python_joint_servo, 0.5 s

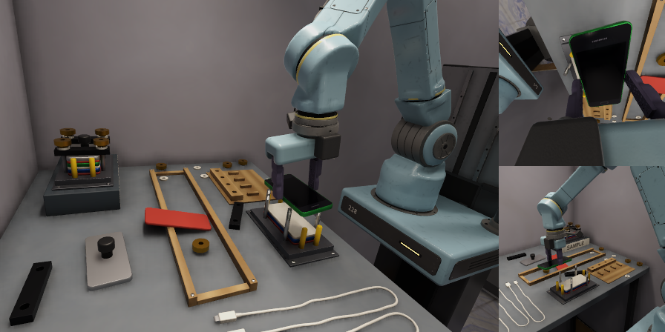R joints 5 26 25 111 -27 62 -83, 475 106 137, -14 -1 -99, 99 1 -14, 57. Torso joints 516. Camera 769 461 318, -42 -84 -34, -91 41 11
arm.servo_j([0.089, 0.454, 0.428, 1.944, -0.478, 1.090, -1.445])
arm.gripper.move(0.057)
torso.move(0.516)

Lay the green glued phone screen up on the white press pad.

arm.servo_j([0.192, 0.341, 0.394, 2.228, -0.420, 0.713, -1.380])
arm.gripper.move(0.048)
